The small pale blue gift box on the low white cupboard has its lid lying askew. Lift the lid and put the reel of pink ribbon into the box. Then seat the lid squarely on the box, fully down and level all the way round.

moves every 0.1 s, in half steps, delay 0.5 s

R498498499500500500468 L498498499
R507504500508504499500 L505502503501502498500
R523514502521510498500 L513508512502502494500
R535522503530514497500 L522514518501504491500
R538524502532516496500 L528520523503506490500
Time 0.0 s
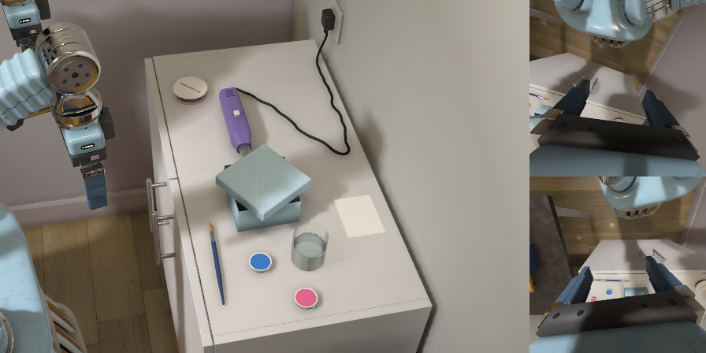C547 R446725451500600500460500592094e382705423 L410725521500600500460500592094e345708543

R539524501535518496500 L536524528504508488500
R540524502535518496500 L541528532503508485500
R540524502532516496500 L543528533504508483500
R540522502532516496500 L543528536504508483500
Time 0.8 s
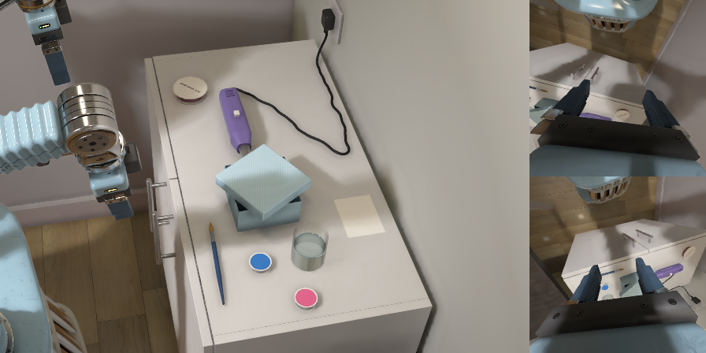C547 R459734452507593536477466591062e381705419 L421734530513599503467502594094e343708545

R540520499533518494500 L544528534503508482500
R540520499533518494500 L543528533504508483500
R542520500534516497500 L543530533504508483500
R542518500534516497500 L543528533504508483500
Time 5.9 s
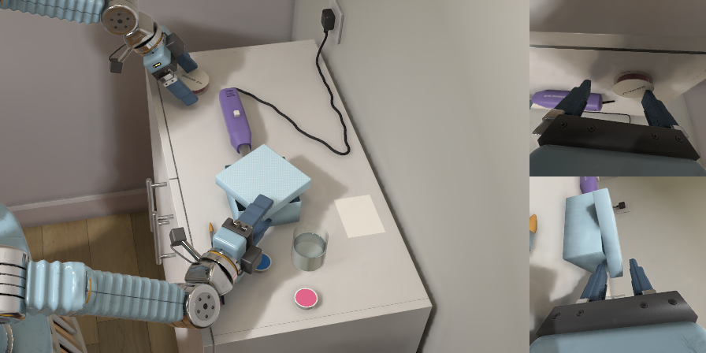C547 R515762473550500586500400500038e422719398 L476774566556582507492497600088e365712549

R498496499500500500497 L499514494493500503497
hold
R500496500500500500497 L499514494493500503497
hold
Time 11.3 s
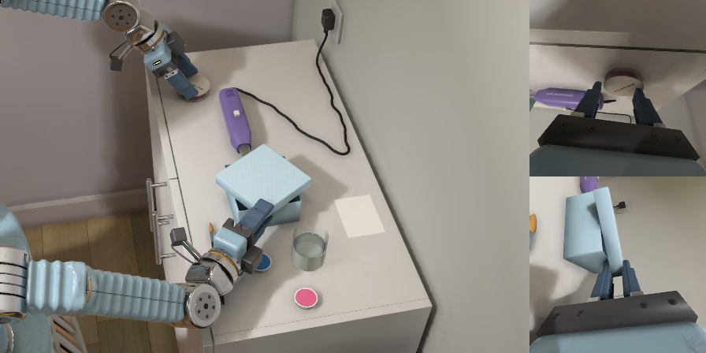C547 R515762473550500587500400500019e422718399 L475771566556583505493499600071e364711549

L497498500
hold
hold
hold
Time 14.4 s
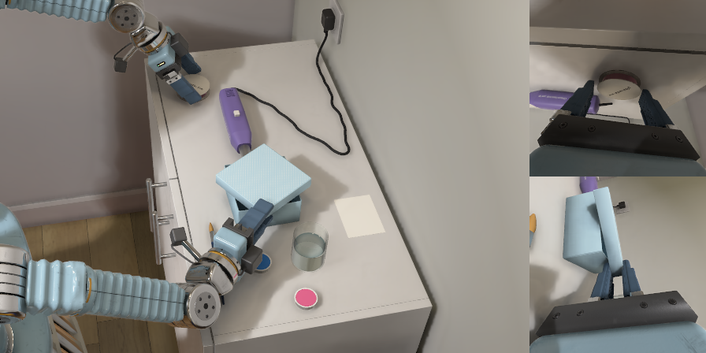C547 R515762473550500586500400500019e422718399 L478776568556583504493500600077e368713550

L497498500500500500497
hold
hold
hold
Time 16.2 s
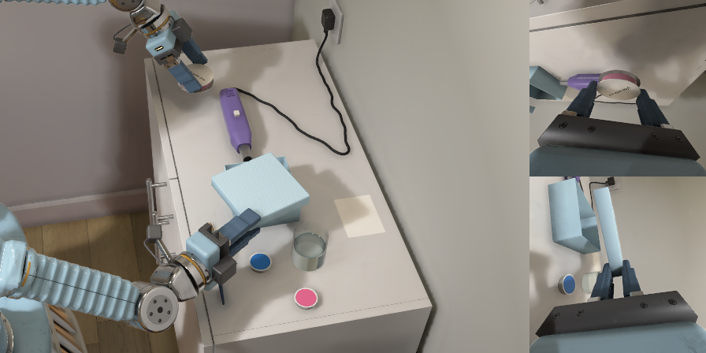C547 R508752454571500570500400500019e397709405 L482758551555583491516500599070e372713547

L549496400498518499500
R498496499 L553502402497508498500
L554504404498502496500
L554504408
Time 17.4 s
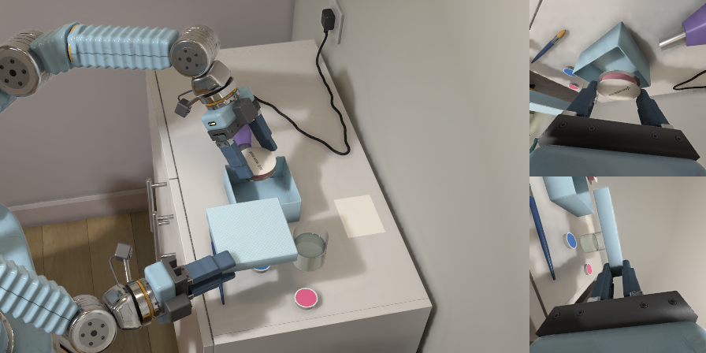C547 R501751434587500550500400500019e383707411 L513758492549582470552500586070e408732522

hold
hold
L496494502
hold
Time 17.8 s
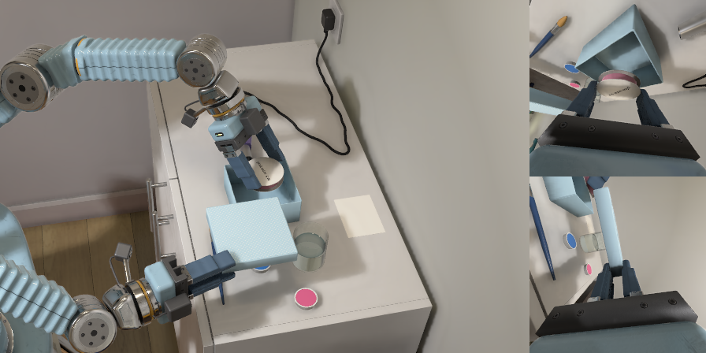C547 R501751434587500550500400500019e383707411 L514758490550581470552500586070e410733521

L498496503
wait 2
L500510497502498501500
L503524495504498505500
L505536496506498509500
L503540500506498509500
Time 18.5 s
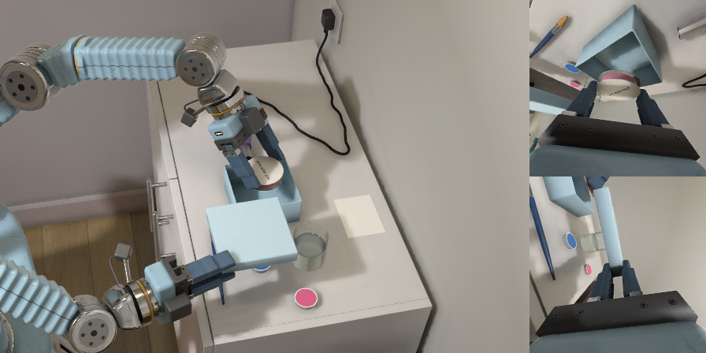C547 R501751434587500550500400500019e383707411 L514758490550581470552500586070e409733521

L500538500505498506500
L498532499504498505500
L498526499502500504500
L501522498
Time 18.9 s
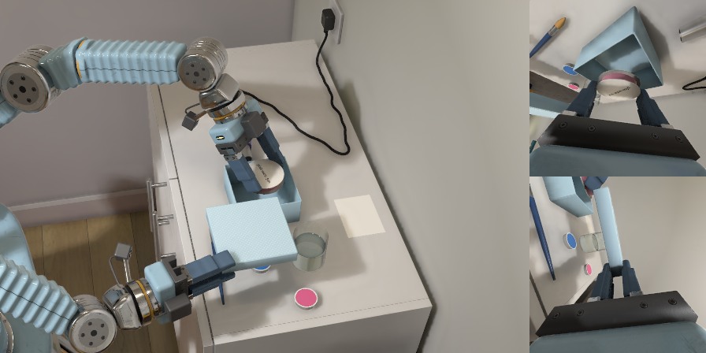C547 R501751434587500550500400500019e383707411 L515762489548583471551500586070e412736519

L503520500
L501516498
L500508500
hold
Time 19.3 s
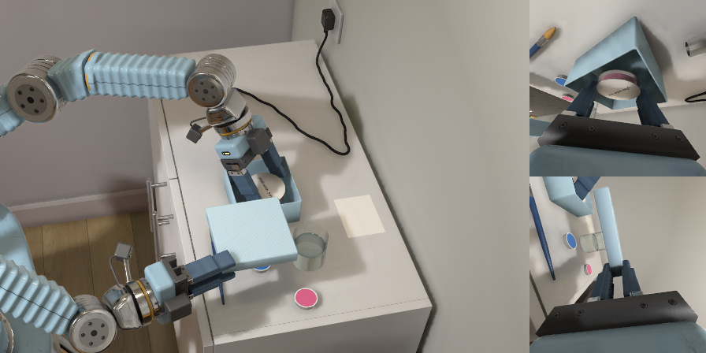C547 R501751434587500550500400500019e383707411 L516770489544586475550500587070e413738518

hold
hold
L497496500500500500507
hold
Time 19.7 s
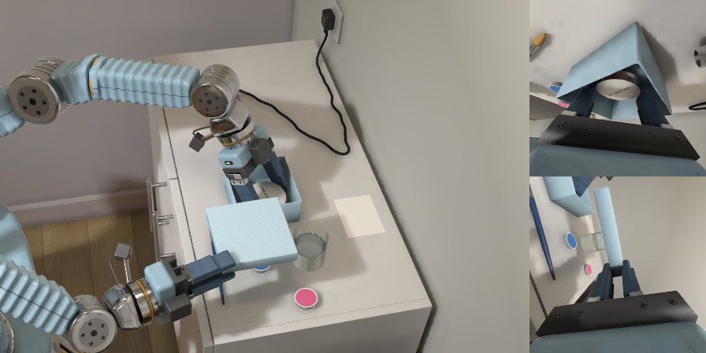C547 R501751434587500550500400500019e383707411 L517774489543587475550500587070e414738518

hold
hold
L496488502
L492474504
L490454503498500496500
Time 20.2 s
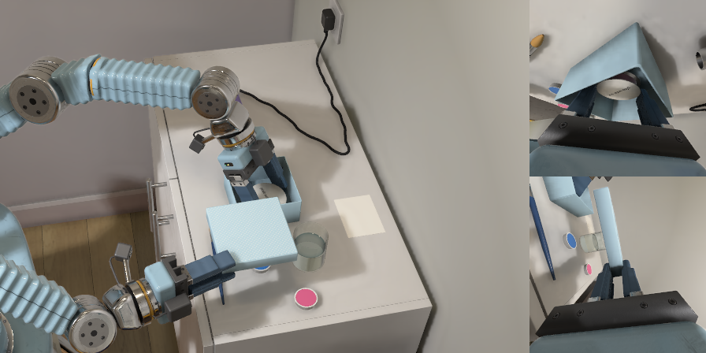C547 R501751434587500550500400500019e383707411 L517775489543587475550500587077e414738518

L493438503494500491500
L490432515492500487500
L482436536492498484500
L470450559493496485500
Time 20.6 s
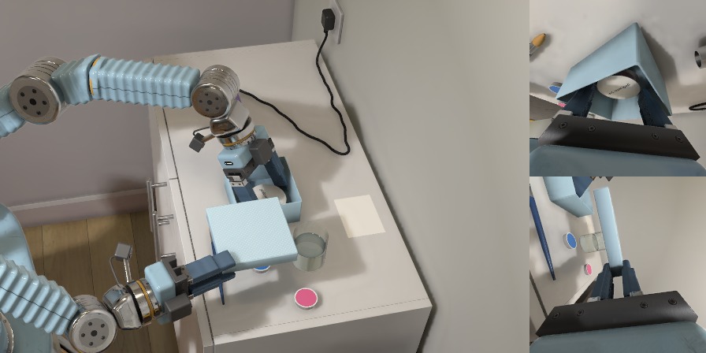C547 R501751434587500550500400500019e383707411 L516773489543587475550500587077e414738518

L459468579495496489500
R501498513 L454480592496496492500
R503502537497500500500 L453484597496496495500
R507506562 L454484595498496496497
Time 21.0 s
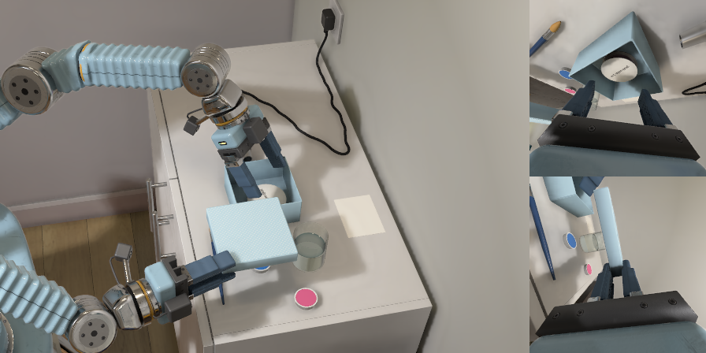C547 R501751434587500550500400500019e383707411 L514760492551581471550500587077e408731523

R509510580497500500500 L456484592498496496496
R511512591496500502500 L459486584496496495500
R510512596495500504500 L467488570498498496497
R509510587 L476490547
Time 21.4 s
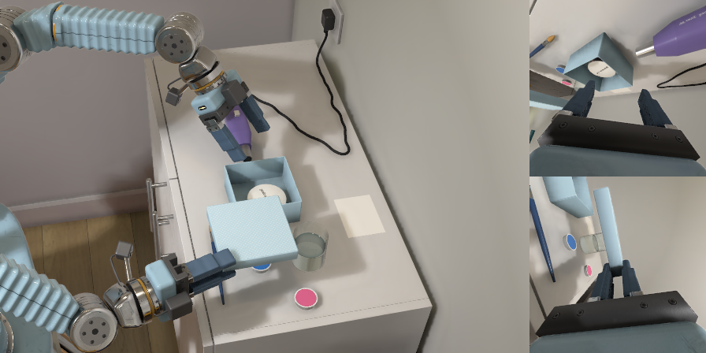C547 R501751438587500550500400500019e384707411 L505755511557577470547500588077e393721536

R507508569497500500500 L488494521500500500497
R506506553497500500500
R504504550499498502500e531502505 L498498499500500500497
R502496538500498500500e516496529
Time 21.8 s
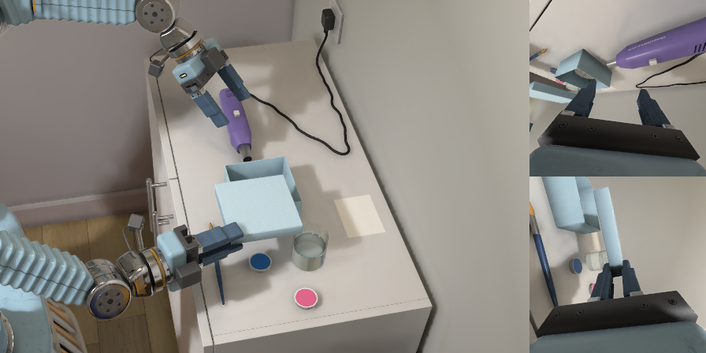C547 R504754456587503549502400503019e389707409 L497753528560574470545500590070e382717545

R503496530498500499500e503490551 L499496502500500500497
R501504530497500500500e504492557 L497496500
R502506531e507494549 L498498499500500500497
R501502523e507498532
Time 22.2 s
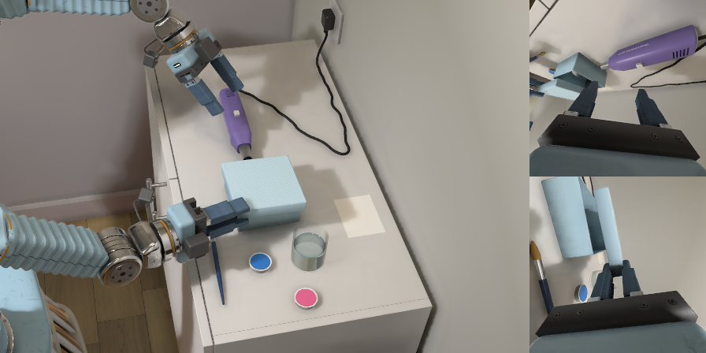C547 R506756469587505550503400505019e397708409 L496752531560574470545500590064e381716547

R499500512e504500515 L498496499500500500497
Re500500503
L497496500500500500497
hold
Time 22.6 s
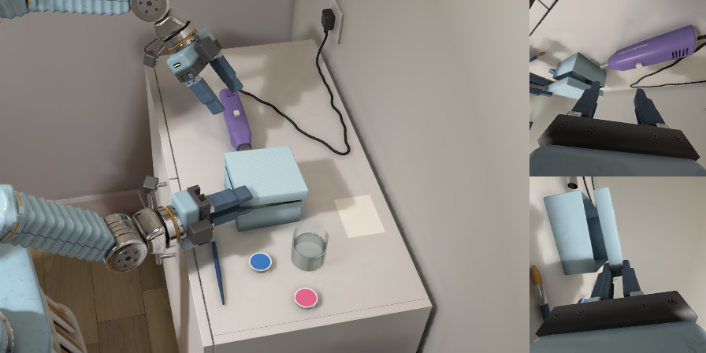C547 R507757475587506549503400506019e397706420 L496752531560574470545500590058e381716547

L498498499500500500497
L498498499
L498498499500500500497
hold
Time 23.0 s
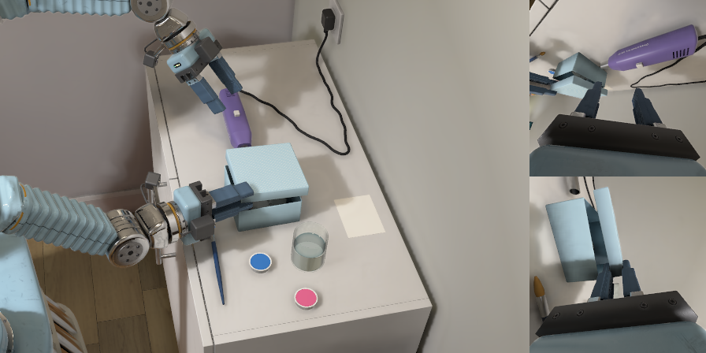C547 R507758477587506549503400506019e398706422 L496752531560574470545500590052e381717546

L499496502500500500497
hold
L498496499500500500497
R496496499499500502500e495498507
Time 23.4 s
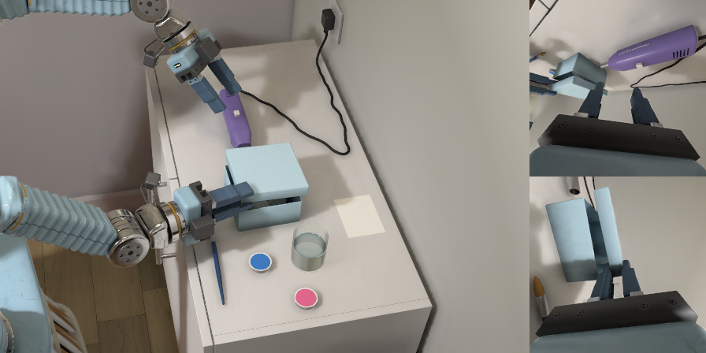C547 R507758477587506549503400506019e398706422 L496753531560574470545500590046e381717546

R494496501498500503500e490496515
R496496502495500504500e487496518
R499498502492500504500e488498521
R499500502492500504500e489498519
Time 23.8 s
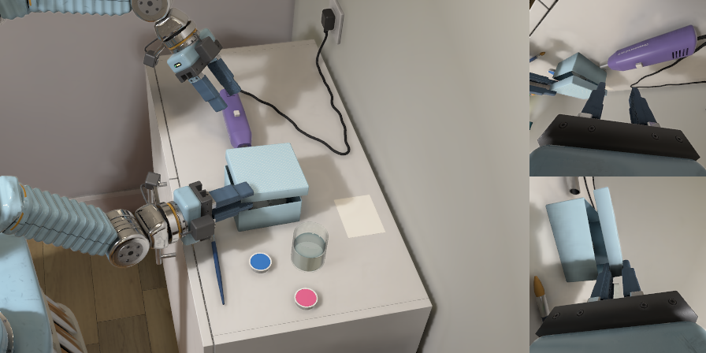C547 R507758477587506549503400506019e398706422 L496752531560574470545500590040e381717546

R498500499495500504500e490498517
R495498497496500502500e490498515
R493496493e489500512
R493496490499500502500e489500509
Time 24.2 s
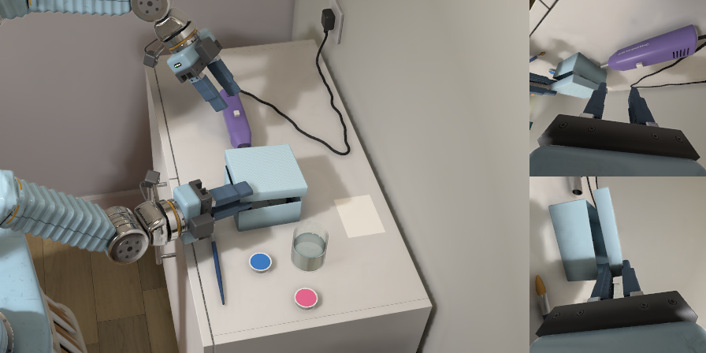C547 R507758477586510549506401510019e395705425 L496752531560574470545500590040e381717546

R493498490499500502500e490500507
R495496494496500502500e490498510
R498496499492500504507e491498513
L506494485500498500500
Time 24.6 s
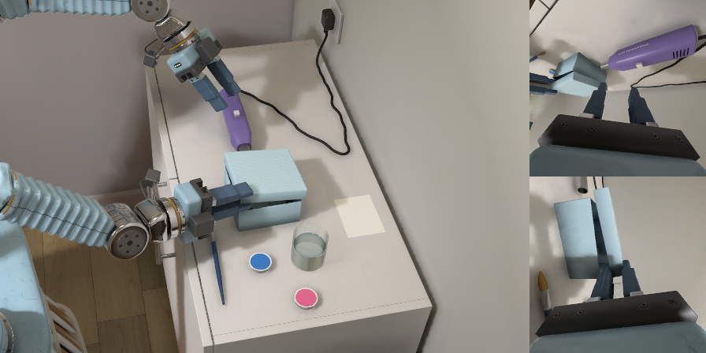C547 R506759477586514549508401514019e392705428 L496752531560574470545500590040e381717546

R498496499497500500500 L513490468500494500500
R498496499492500504500e493500507 L520486455500492500500
R497496500487500508500e487500511 L521484454501494498500
R496494499483500510500 L521486454501494498500
